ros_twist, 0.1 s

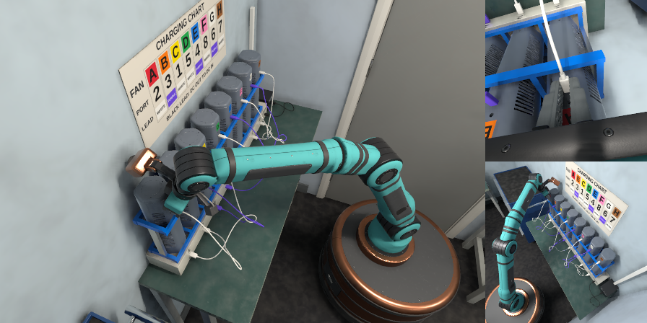R 701 638 1108, 38 5 -92, -14 99 0, 11. Camera 307 947 1833, 33 -57 -75, -87 -50 0

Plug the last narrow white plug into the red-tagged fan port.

twist: {linear: {x: -0.026, y: -0.001, z: -0.010}, angular: {x: 0.00, y: 0.00, z: 0.00}}
gripper: {position: 0.000}
